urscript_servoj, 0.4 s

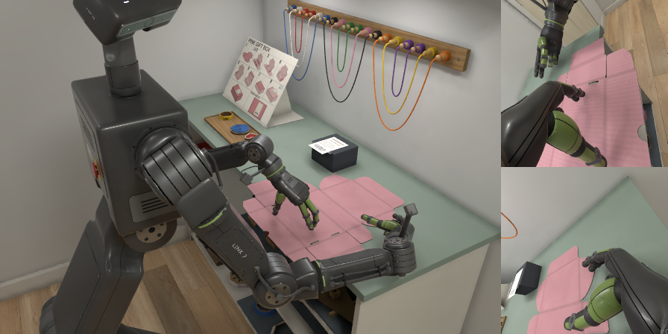R joints 25 12 10 66 71 -65 23, 597 -183 881, 9 98 -20, 93 -15 -33, 88, tips 15 -5 124, 24 98 125, 7 98 125, -10 40 66, -21 39 60. L joints 24 12 -44 107 29 -76 -11, 418 -30 850, 10 4 -99, -48 87 -2, 96, tips 15 12 123, 24 -106 124, 7 -107 125, -10 -40 66, -21 -39 59. Torso joints 461. Base. Camera -152 -862 1614, 40 76 -51, 88 -48 -2
servoj([0.4432, 0.2040, 0.1756, 1.1515, 1.2382, -1.1287, 0.3985]) # right
rq_move(22) # right
set_thumb([0.015, -0.005, 0.124]) # right
set_index([0.024, 0.098, 0.125]) # right
set_middle([0.007, 0.098, 0.125]) # right
set_ring([-0.010, 0.040, 0.066]) # right
set_little([-0.021, 0.039, 0.060]) # right
servoj([0.4263, 0.2130, -0.7748, 1.8685, 0.5038, -1.3266, -0.1934]) # left
rq_move(0) # left
set_thumb([0.015, 0.012, 0.123]) # left
set_index([0.024, -0.106, 0.124]) # left
set_middle([0.007, -0.107, 0.125]) # left
set_ring([-0.010, -0.040, 0.066]) # left
set_little([-0.021, -0.039, 0.059]) # left
set_torso([0.461])
set_base([0.000, 0.000, 0.0000])

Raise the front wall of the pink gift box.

servoj([0.4431, 0.2038, 0.1758, 1.1512, 1.2386, -1.1282, 0.3974]) # right
servoj([0.3598, 0.2358, -0.8081, 1.8884, 0.3923, -1.2128, -0.1997]) # left
set_base([0.000, 0.000, 0.0001])
